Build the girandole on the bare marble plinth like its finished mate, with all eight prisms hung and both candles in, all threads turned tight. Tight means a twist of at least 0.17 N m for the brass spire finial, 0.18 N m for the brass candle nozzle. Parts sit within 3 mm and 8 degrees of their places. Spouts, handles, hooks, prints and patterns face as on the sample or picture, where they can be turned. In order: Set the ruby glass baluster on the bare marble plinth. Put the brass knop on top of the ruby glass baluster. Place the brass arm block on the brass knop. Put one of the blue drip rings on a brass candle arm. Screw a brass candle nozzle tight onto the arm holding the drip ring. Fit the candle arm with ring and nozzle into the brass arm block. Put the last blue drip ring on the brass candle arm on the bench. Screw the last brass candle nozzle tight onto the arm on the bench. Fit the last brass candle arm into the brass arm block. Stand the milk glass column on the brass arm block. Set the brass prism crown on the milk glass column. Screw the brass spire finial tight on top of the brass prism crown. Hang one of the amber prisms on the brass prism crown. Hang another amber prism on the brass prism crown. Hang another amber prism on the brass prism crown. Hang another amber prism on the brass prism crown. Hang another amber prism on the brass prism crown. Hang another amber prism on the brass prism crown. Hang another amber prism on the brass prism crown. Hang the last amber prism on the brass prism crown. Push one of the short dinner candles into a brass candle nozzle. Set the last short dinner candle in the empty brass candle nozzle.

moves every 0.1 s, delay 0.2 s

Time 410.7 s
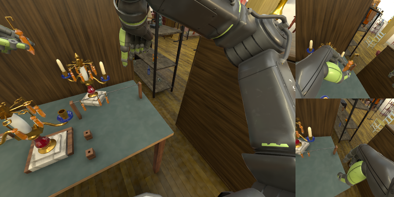C542 R483538338474596507526500597019t515523624i515571626m506543574r490540566l478539559e559521318 L411526334584550523527500404003t516466624i516440625m507455562r490457556l478458551e373563252 E485542

B521561500
B521561501
B520559501
B519557501
B518554501
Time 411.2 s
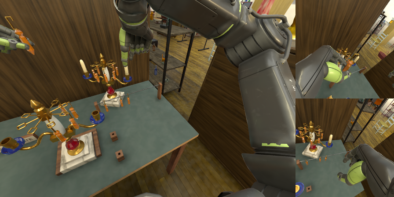C542 R483538338475596507526499597019t515523624i515571626m506543574r490540566l478539559e560521317 L411526334584549523527500404003t516466624i516440625m507455562r490457556l478458551e374563252 E485542

B516549501
B514542500
B512536500
B510528500
B507520501
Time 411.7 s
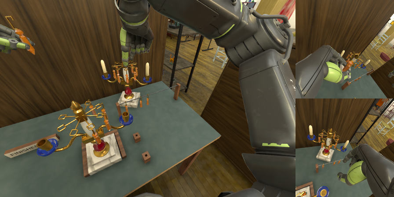C542 R483538338475597507526499597019t515523624i515571626m506543574r490540566l478539559e561521317 L412526334584549523527500404003t516466624i516440625m507455562r490457556l478458551e374562252 E485542

B504512501
hold
Lt501488496i502513495
hold
hold
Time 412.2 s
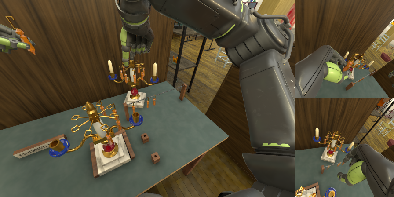C542 R484538338475596507526499597019t515523624i515571626m506543574r490540566l478539559e561521318 L412526334584550523527500404003t516466624i516441625m507455562r490457556l478458551e374562252 E485542

hold
hold
hold
hold
hold
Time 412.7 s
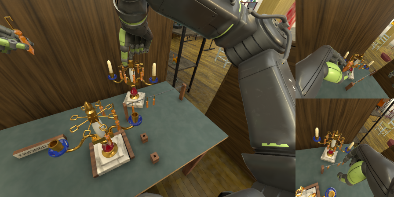C542 R483538338475596507526499597019t515523624i515571626m506543574r490540566l478539559e559521318 L411526334584549523527500404003t516466624i516441625m507455562r490457556l478458551e374563252 E485542

hold
L502502499500502500500
L503506499500504500500
L504508499500504500500
L505508499500504500500
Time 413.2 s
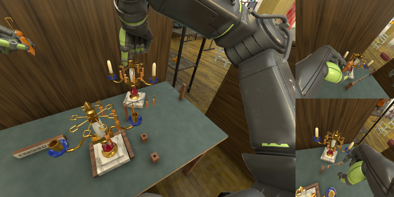C542 R483538338475596507526499597019t515523624i515571626m506543574r490540566l478539559e559521318 L412527334584550521524500403003t516466624i516441625m507455562r490457556l478458551e373564252 E485542

L505507498500505500500
L505508498500506500500
L506513498500507500500
L507519499500510500500
L510527499500514500500
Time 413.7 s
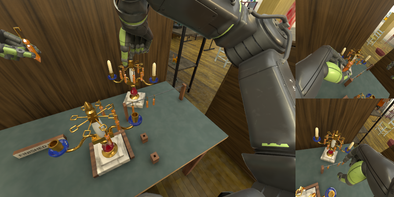C542 R483538338475596507526499597019t515523624i515571626m506543574r490540566l478539559e559521318 L414533333586549512514500401003t516466624i516441625m507455562r490457556l478458551e374567252 E485542

L513534498500518500500
L515540497500521500500
L517543497500523501500
L518545497500524501500
L518545496500524500500
